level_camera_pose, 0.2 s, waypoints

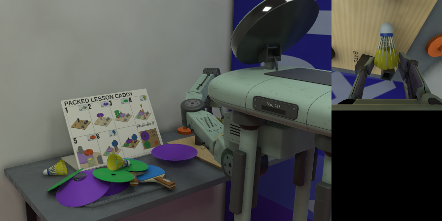R 252 548 1851, 16 97 20, -79 0 61, 59. Base. Camera 643, 0 26 97, 100 0 0
R563637713516597520421500561059 B500500500

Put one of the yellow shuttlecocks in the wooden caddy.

R569629709514597521417500556057
